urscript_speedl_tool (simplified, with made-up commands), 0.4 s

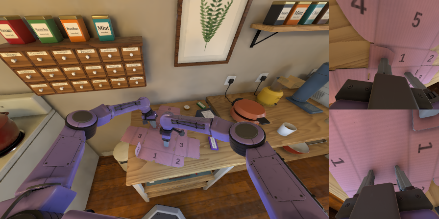R 17 647 386, 0 100 0, 22 0 98, 59. L -74 640 505, 29 95 -7, 93 -30 -22, 0. Base. Camera 662, 0 69 73, 100 0 0

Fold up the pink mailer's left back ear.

right: speedl(in_tool([0.000, 0.000, -0.002, 0.00, 0.00, 0.00]), a=5)
right: rq_move(93)
left: speedl(in_tool([-0.067, 0.004, -0.015, 0.09, -0.01, 0.03]), a=5)
left: rq_move(255)
set_base([0.000, 0.000, 0.000])
